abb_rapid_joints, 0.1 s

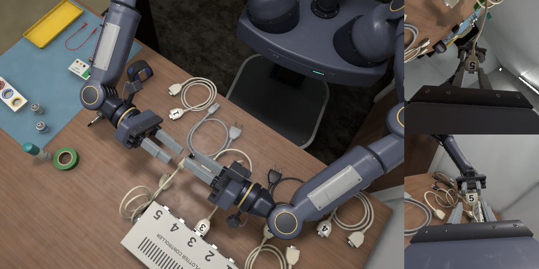R joints 39 63 34 61 38 74 -159, 628 -197 147, 22 97 -6, 72 -12 68, 43. L joints 4 85 44 40 27 69 33, 624 -144 162, -16 -99 -1, 72 -13 68, 30. Torso joints 448. Camera 762 -58 771, -31 -15 -94, -43 90 0
T_ROB_R: MoveAbsJ [38.7,63.4,34.3,60.6,38.0,74.0,-158.8], vmax, fine, tool0;
T_ROB_R: g_MoveTo 43.0;
T_ROB_L: MoveAbsJ [3.8,85.0,44.0,39.5,27.2,68.9,33.1], vmax, fine, tool0;
T_ROB_L: g_MoveTo 30.2;
Set_torso [448.2];

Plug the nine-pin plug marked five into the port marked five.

T_ROB_R: MoveAbsJ [37.4,64.0,34.7,61.2,38.4,71.9,-159.2], vmax, fine, tool0;
T_ROB_L: MoveAbsJ [3.8,85.0,44.0,39.5,27.2,69.0,33.0], vmax, fine, tool0;
T_ROB_L: g_MoveTo 21.2;
